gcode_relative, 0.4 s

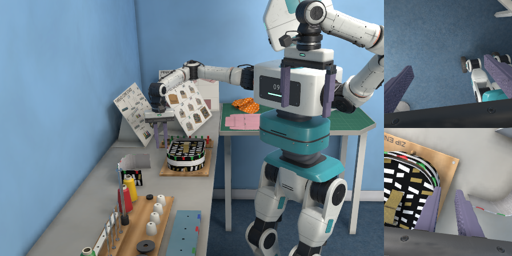R 439 -421 130, -1 0 -100, 83 -55 -1, 26. L 430 330 463, 0 0 -100, 0 -100 0, 128. Base. Camera 1321 965 790, -57 -75 -34, -78 62 -4

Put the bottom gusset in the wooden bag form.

T1 G91 G1 X13.0 Y-20.5 Z-1.0 A-0.2 B0.5 C16.6 S25.8
